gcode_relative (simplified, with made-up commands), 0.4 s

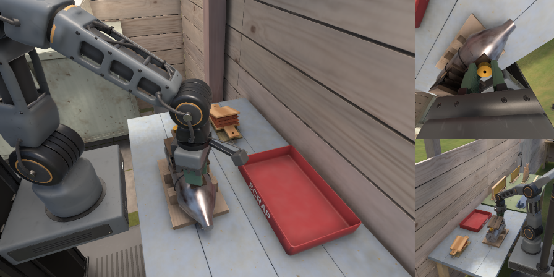R 375 -144 161, 0 0 -100, -56 -83 0, 26. Camera 290 -488 564, 24 73 -64, 95 -32 -1

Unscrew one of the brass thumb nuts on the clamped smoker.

G91 G1 X-0.1 Y0.0 Z0.0 A0.0 B0.0 C0.0 S41.2
